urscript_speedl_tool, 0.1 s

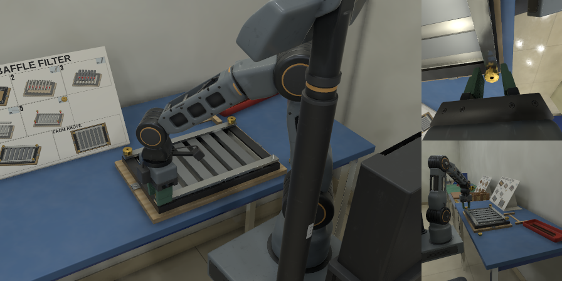R -117 717 836, 0 100 0, 53 -1 -85, 35. Base. Camera 766, 1 56 83, 100 -1 0

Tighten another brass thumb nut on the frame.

speedl(in_tool([0.000, 0.000, 0.000, 0.00, 0.00, 0.00]), a=5)
rq_move(146)
set_base([0.000, 0.000, 0.00])
